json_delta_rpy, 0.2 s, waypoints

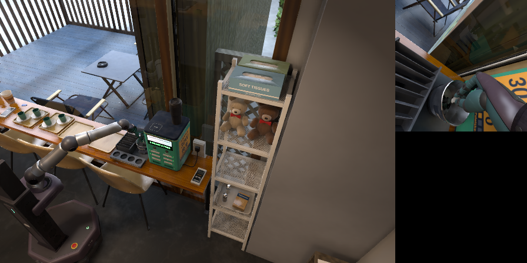R 617 -480 106, -12 -24 -96, 97 -23 -7, 0, tips 15 38 126, 23 50 126, 6 50 126, -10 43 56, -22 42 51. Base. Camera -502 -1362 1474, 68 26 -68, 36 -93 0

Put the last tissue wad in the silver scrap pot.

{"arm": {"position": {"x": -0.2, "y": 0.7, "z": 2.3}, "grip": 0.14, "thumb": {"thumb_x": 0.5, "thumb_y": -9.0, "thumb_z": -1.5}, "index": {"index_x": 1.6, "index_y": 16.5, "index_z": 1.5}, "middle": {"middle_x": 0.6, "middle_y": 15.0, "middle_z": -0.5}, "ring": {"ring_x": 0.0, "ring_y": -1.0, "ring_z": 5.1}, "little": {"little_x": 1.0, "little_y": -1.5, "little_z": 5.6}}, "base": {"forward": -0.1, "left": -0.1, "turn_left": 0.0}}
